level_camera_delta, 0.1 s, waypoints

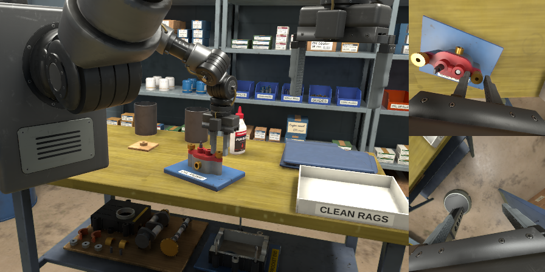R 191 75 502, 0 100 0, 71 0 -71, 110. L 58 351 1045, 0 100 0, 86 0 -52, 32. Camera 1422, 1 28 96, 100 -3 0

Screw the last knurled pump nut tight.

R500500500 L500500499500499500500
